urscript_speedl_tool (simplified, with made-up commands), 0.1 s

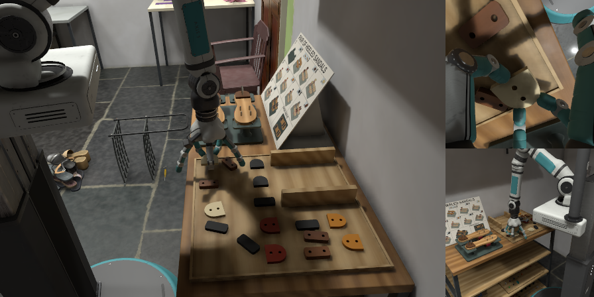R -64 604 824, 0 100 0, -10 0 99, 46, tips 0 -32 133, 94 -30 143, 18 25 133, -18 24 133, -94 -30 143. Base. Camera 1442, -2 56 83, 100 4 0

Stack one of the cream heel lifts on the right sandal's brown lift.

speedl(in_tool([-0.051, 0.112, -0.131, 0.00, 0.00, 0.00]), a=5)
rq_move(205)
set_thumb([0.000, 0.000, 0.000])
set_index([0.000, 0.000, 0.000])
set_middle([0.000, 0.000, 0.000])
set_ring([0.000, 0.000, 0.000])
set_little([0.000, 0.000, 0.000])
set_base([0.000, 0.000, 0.00])
